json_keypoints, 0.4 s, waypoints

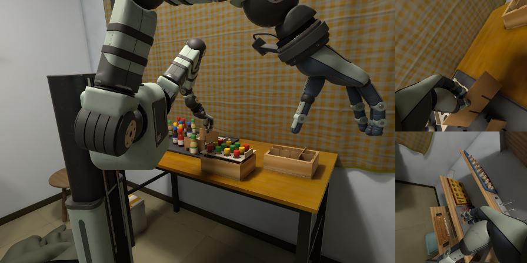R 470 -306 379, 0 0 -100, 100 0 0, 81, tips 13 -10 103, 18 89 104, 3 90 105, -11 90 102. L 233 586 130, 1 1 -100, -69 -73 -1, 0, tips 13 -34 105, 20 -46 105, 6 -45 106, -8 -34 49. Base. Camera 310 -656 472, -11 96 -27, 99 10 -4
{"right": {"points": [470.6, -305.8, 499.1, 420.1, -305.9, 379.2, 520.7, -306.0, 379.0], "thumb": [12.5, -10.3, 103.3], "index": [17.8, 89.0, 104.3], "middle": [3.3, 89.6, 105.3], "ring": [-10.5, 89.9, 102.2]}, "left": {"points": [231.4, 584.9, 249.9, 225.7, 578.4, 129.8, 239.4, 593.0, 130.0], "thumb": [13.1, -34.4, 104.7], "index": [20.0, -46.1, 105.3], "middle": [5.8, -45.5, 105.7], "ring": [-8.2, -33.9, 49.1]}, "base": [0.0, 0.0, 0.000]}

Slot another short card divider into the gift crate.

{"right": {"points": [470.2, -306.0, 499.2, 419.8, -305.9, 379.2, 520.4, -306.0, 379.2]}, "left": {"points": [316.1, 539.8, 266.7, 310.1, 536.2, 146.5, 327.3, 546.2, 147.0], "thumb": [13.9, -43.5, 101.7], "index": [19.1, -42.1, 103.9], "middle": [5.2, -40.2, 103.2], "ring": [-8.2, -35.6, 47.1]}, "base": [-0.1, 0.0, 0.000]}
